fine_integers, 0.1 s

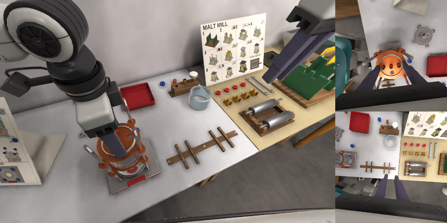R 403 -279 319, 13 4 -99, 26 -96 0, 24. L 332 113 199, 0 0 -100, 94 35 0, 83. Base. Head -4 51. Camera 146 -5 523, 63 -4 -78, -7 -100 0
40322,-27919,31863,-30887,-4142,-2169,2447,33195,11274,19887,17934,25777,-51,8329,0,0,0,-711,8901

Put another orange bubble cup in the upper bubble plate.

40309,-27927,31857,-30887,-4143,-2168,2447,33195,11276,22587,17913,25775,-67,8329,-2,2,0,-706,8899
